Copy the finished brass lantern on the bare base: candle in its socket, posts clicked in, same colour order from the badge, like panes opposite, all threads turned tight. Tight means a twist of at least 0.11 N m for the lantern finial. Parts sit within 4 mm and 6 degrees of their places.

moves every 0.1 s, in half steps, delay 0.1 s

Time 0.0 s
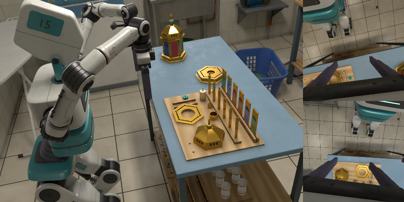C536 R475683522500600500490500599128e426630466 L459695599500600500489500599128e404642649

hold
R500496500 L500496500
R500488500e500488500 L500488500e500488500
R500476500e500474500 L500476500e500474500
R500466500e500464500 L500466500e500464500
R500456500e500460500 L500456500e500460500
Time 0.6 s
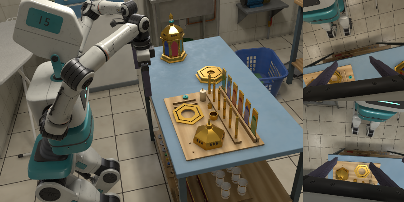C536 R475678522500600500490500599128e426627466 L459691599500600500489500599128e404639649

R500448500e500458502 L500448500e500456498
R500452500e500458502 L500454500e500458498
R500460500e500460500 L500460500e500460500
R500462500e500460500 L500462500e500460500
R500460500e500460500 L500460500e500460500
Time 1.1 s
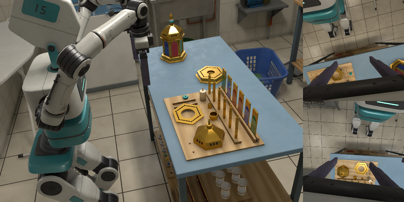C536 R475666522500600500490500599128e426616467 L459678599500600500489500599128e404627648

R500460500e500460500 L500458500e500460500
R500460500e500460500 L500458500e500460500
R500460500e500460500 L500460500e500460500
R500460500e500460500 L500462500e500460500
R500462500e500460500 L500462500e500460500
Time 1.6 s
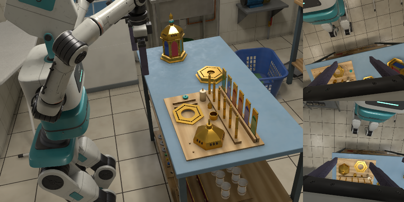C536 R475654522500600500490500599128e426604467 L459667599500600500489500599128e404616648

R500462500e500460500 L500460500e500460500
R500460500e500460500 L500462500e500460500
R500460500e500460500 L500462500e500460500
R500462500e500460500 L500462500e500460500
R500468500e500460498 L500466500e500462502
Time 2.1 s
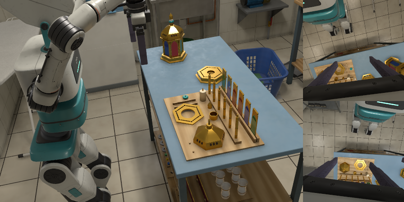C536 R475643522500600500490500599128e426593467 L459656599500600500489500599128e404605648

R500476500e502464496 L500476500e500466504
R500488500e502480496 L500488500
hold
hold
hold
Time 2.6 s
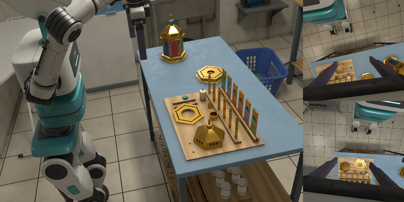C536 R474639522500600500490500599128e426586466 L459651599500600500489500599128e404598649

hold
R498498498 L500498500500500500460
R492502490500504500500 L500500500500500500460
R481508478500508500500e495506468 L500500500500500500460
R467518459500514500500e489510442
R455526441500520500500e480516420 L500498498500500500460
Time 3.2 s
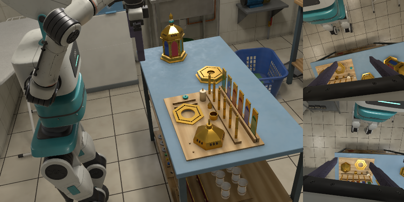C536 R472640519500600500493500600128e425587463 L459651600500600500489500599120e404598649

R442530429500522500500e474526407 L500500498500500500460
R438532423500524502500e474540403 L500500500500500500476
R440530427500524502500e480548408
R446528435500522502500e480548422
R461520453498516502500e481534448
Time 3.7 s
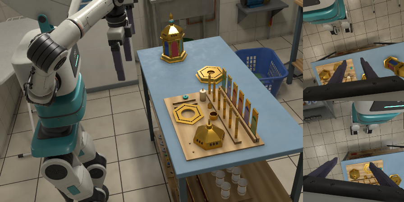C536 R457648501501600501514499599128e418596438 L459651599500600500489500599056e404598649

R477512471498510502500
R490504488
hold
hold
hold
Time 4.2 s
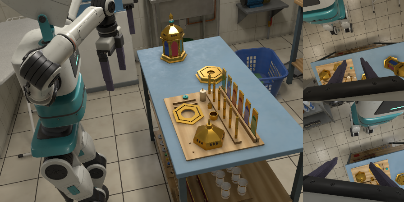C536 R451651494500600500523500597128e415601430 L459651599500600500489500599056e404598649

B500500499
B500500490
B500500474
R500500498 B500500456
R500500496 L500500496 B500500444
B500500439
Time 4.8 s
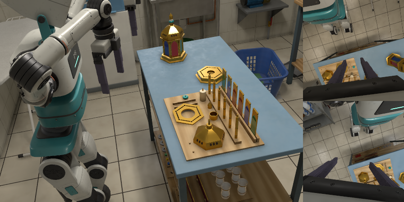C536 R447651487500600500530500595128e407601426 L463651592500600500497500600056e412598646

L500500498 B500500441
B500500450
B500500464
L500500502 B500500481
B504500495
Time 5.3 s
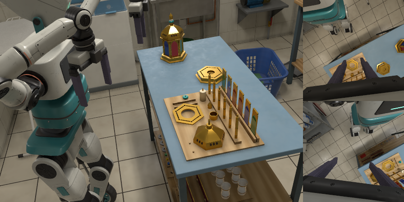C536 R435651472500600500548500588128e383601420 L471651571500600500517500599056e432598634

R502500504 L500500504 B515500501
B529500501
B541500501
B551500500
B557500500
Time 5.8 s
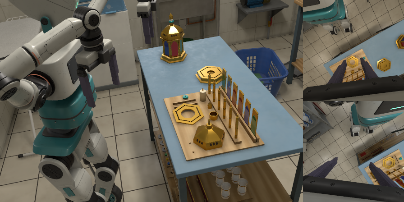C536 R446651469500600500549500587128e393601418 L483651569500600500518500598056e444598632

B558500500
B556500500
B551500500
B542500500
B530500500
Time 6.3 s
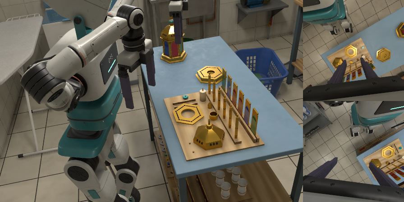C536 R477651464500600500549500587128e424601413 L514651563500600500518500598056e475598626

B516500500
R494498500
hold
hold
hold
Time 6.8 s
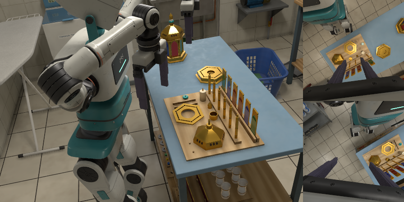C536 R485651462500600500549500587128e432601411 L522651562500600500518500598056e483598624

hold
hold
hold
L504500496
L510504492500500498500
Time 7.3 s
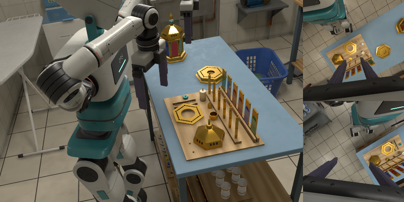C536 R485651462500600500549500587128e432601411 L522651562500600500518500598056e483598625

L518530488500498496500
L522562483500496496500
L528584481498496494500e522518497
L530592481498498492500e522518495
L528594481498498492500e526522493
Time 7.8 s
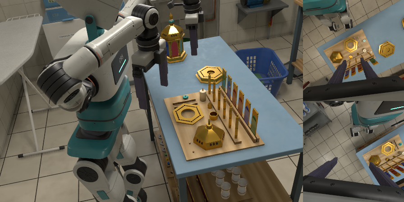C536 R485651462500600500549500587128e432601411 L528666557504600499516500599056e487601623

L526594479498496492500e528522489
L526594479498496492500e530522483
L528594481500496494500e532524481
L528594481500496494500e533526477
L526594481498498492500e538540481
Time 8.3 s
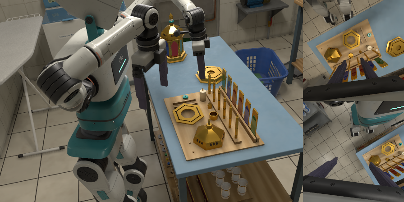C536 R485651462500600500549500587128e432601411 L535693552510599499512500599056e496607619

L526594481498498492500e540550485
L526594481498496492500
L528594481498496492500e537554473
L526594481500496492500e535562477
L522586483500498492500
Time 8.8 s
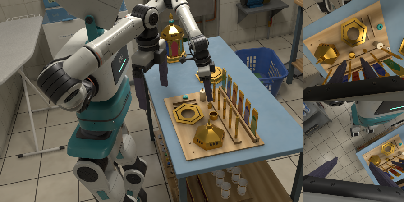C536 R485651462500600500549500587128e432601411 L542720546517599499509500600056e506620612

L520574488498498494500e524550479
L512552492498498496500e516542492
L504532496e508528500
L502514500500500498500e504516500
hold
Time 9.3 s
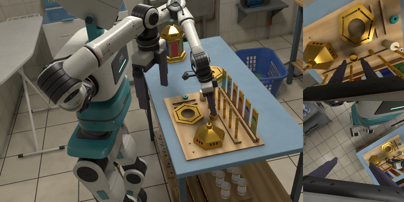C536 R485651462500600500549500587128e432601411 L546735544520598498507500600056e512632608

hold
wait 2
L502514500
L502530502
L502534502
L500528500
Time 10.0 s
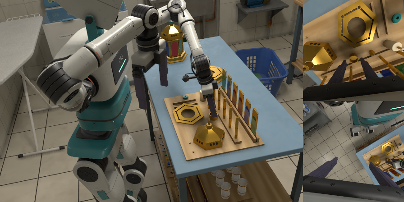C536 R485651462500600500549500587128e432601411 L546738544521598499507500600056e513635607

L500516500
hold
hold
L500500500500500500460
L500500500500500500460
L500500500500500500460
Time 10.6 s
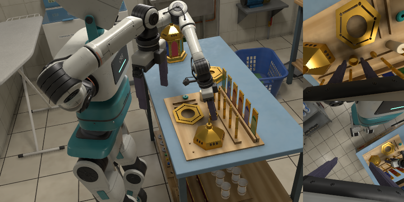C536 R485651462500600500549500587128e432601411 L546742544521598499508500600056e513637607

hold
L498500500500500500460
hold
L500500500
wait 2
L500488500
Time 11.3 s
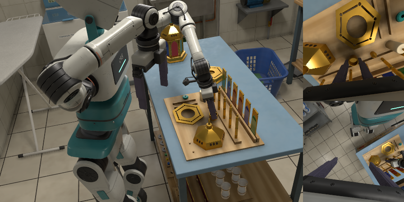C536 R485651462500600500549500587128e432601411 L546742544521598499508500600039e513637607

L500472502500496500500
L494450512500490500500
L483434528500484500500
L469436553500478500500
L460450573500476500500
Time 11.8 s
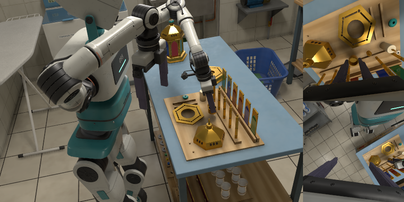C536 R485651462500600500549500587128e432601411 L544732547521598500500500600039e511631611

L452466583500476500500e456494583
L450478589500474502500e450506587
L450488591502474502500e446522589
L452492593502476502500e438536589
L460496597502474502500
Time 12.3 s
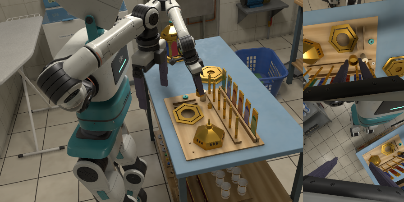C536 R485651462500600500549500587128e432601411 L532723570521598504477501597039e498630635

L472496601502474500500e420544582
L488494604502476500500
L502494606502474502500
L522494602502474500500
L538494597502476500500
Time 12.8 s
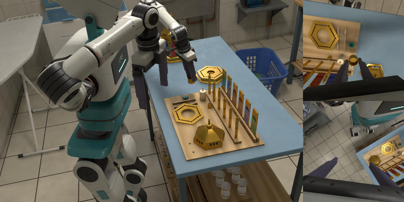C536 R485651462500600500549500587128e432601411 L526721598518598509454501589039e476642656

L550492591502476500500
L560494583500474500500
L566498578500474500500
L570504576502476498500e522490489
L570514574502476498500e530488485
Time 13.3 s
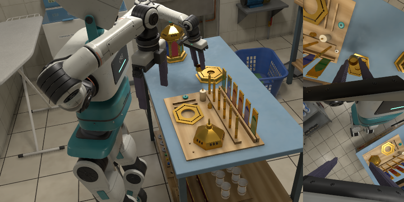C536 R485651462500600500549500587128e432601411 L540720623515598513434500575039e471645659

L564526571502476498500e536490481
L549546557502478498500e534506483
L535558537502480498500e528514485
L518552518500488498500
L506534504500494498500
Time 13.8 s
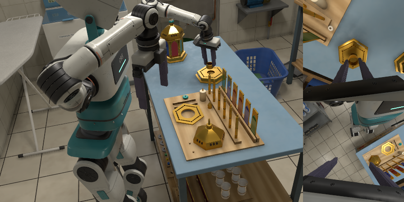C536 R485651462500600500549500587128e432601411 L556730640512598517419500558039e479645654

L500516500
L500504498
hold
hold
hold
hold
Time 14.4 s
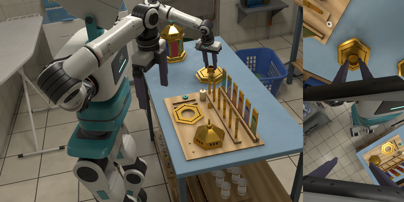C536 R485651462500600500549500587128e432601411 L556735640512598517417500556039e481646653

hold
L498506502
L498512504
L500516504
L500516500
L498516500
L500516500
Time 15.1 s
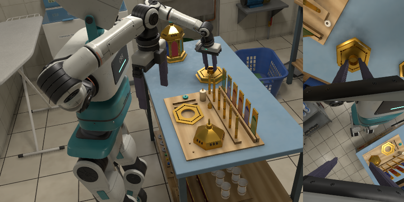C536 R485651462500600500549500587128e432601411 L556738641512598517417500556039e481647653

hold
hold
hold
L500502500500500500517
hold
hold
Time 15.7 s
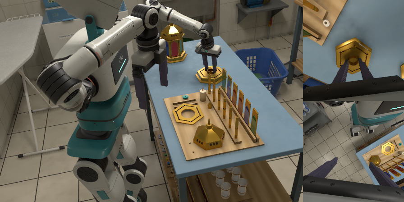C536 R485651462500600500549500587128e432601411 L556740641512598517417500556041e482647653

hold
hold
hold
L498488500
L496474498500500500492
L484460484498500502500
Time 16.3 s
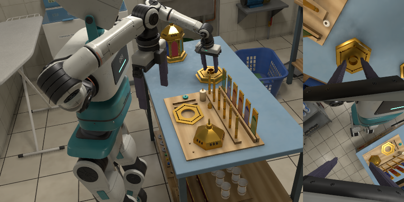C536 R485651462500600500549500587128e432601411 L556739641512598517417500556056e481647653

L467450467496500502500
L451448451496500504500
L439452441494500504500
L438454435494500504500
L440454431494500506500
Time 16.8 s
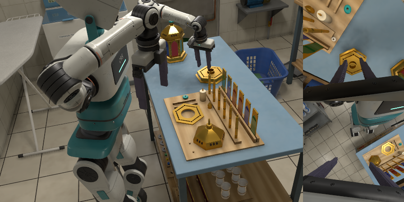C536 R485651462500600500549500587128e432601411 L544725629510599513417501556048e474646657

L452452423494500506500
L464452417492500506500e520478488
L480452412492500506500
L492452410494500506500
L506458408494500506500
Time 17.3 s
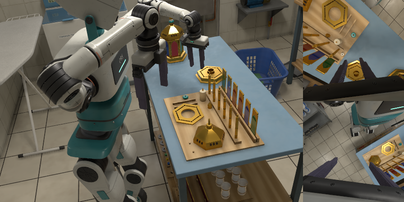C536 R485651462500600500549500587128e432601411 L534713609506599508417501556048e476642656

L516470408492500506500
L520504414492500504500
L518538424494500504500e551488455
L511562450494500504500
L505570476494500502500
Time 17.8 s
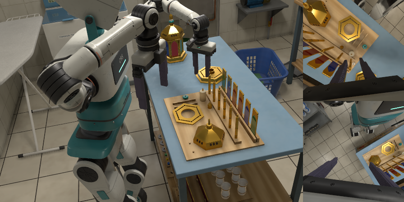C536 R485651462500600500549500587128e432601411 L538712584501600503417499556048e492635643

L502558492
L500534498
L500516500498500500500
hold
hold
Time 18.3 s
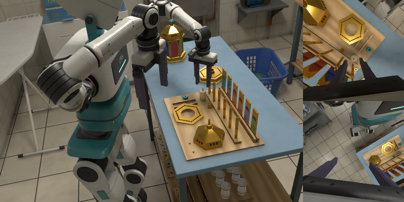C536 R485651462500600500549500587128e432601411 L538723582500600500417500556048e495639641

hold
hold
L500512502
L498530502
L498546502
L500554500500500498500
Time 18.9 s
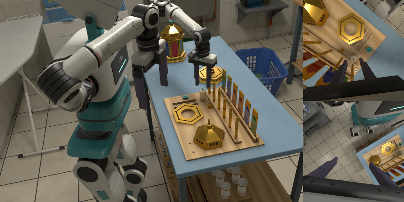C536 R485651462500600500549500587128e432601411 L538726582500600500417500556048e495640641

L500546500
L500530500
L500514500
hold
hold
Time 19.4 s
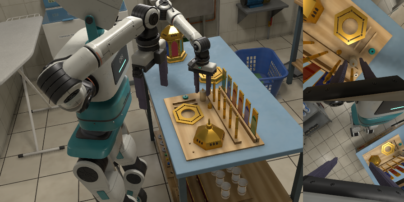C536 R485651462500600500549500587128e432601411 L538736582500600500417500556048e496644640

L500500500500500500497
hold
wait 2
L500500500500500500497
hold
L500500500500500500497
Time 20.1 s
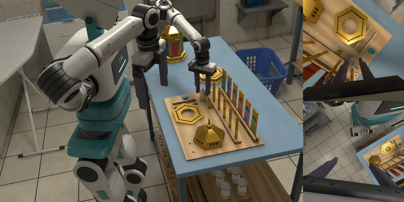C536 R485651462500600500549500587128e432601411 L538736582500600500417500556042e496644640

hold
L500500500500500500497
hold
L500500500500500500497
hold
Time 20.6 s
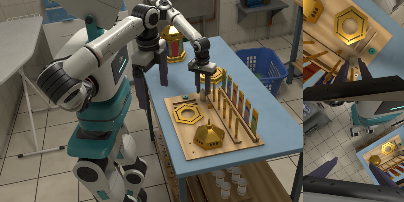C536 R485651462500600500549500587128e432601411 L538736582500600500417500556036e496644640

L500500500500500500497
hold
L500500500500500500497
hold
L500500500500500500497
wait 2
L500488500
L500472500500500500497
L500448502e492474504
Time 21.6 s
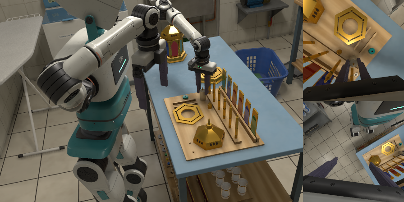C536 R485651462500600500549500587128e432601411 L538734582500600500417500556031e496644640

L498426506
L496412514
L493410528
L487424552
L484446572
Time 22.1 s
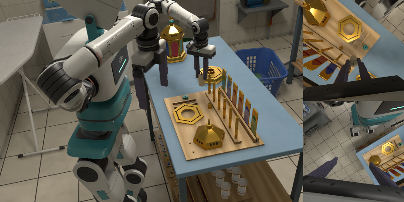C536 R485651462500600500549500587128e432601411 L537713587501600500417501556031e491637644

L484480588
L486510596
L496524598
L512528596
L532528591
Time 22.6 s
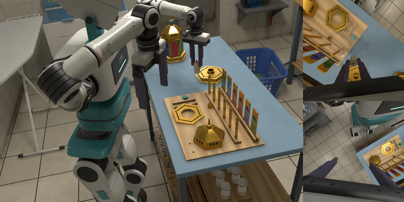C536 R485651462500600500549500587128e432601411 L534712612500600499417501556031e474643657

L548526585e504500498
L560526577e520490490
L570526568
L567526560
L557528551
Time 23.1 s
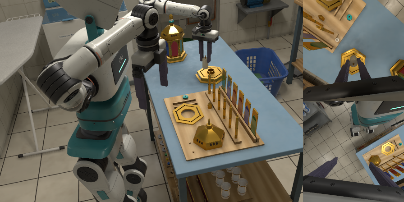C536 R485651462500600500549500587128e432601411 L549719634500600499417500556031e476643656

L537526531
L518522514
L506512504
hold
L500500498
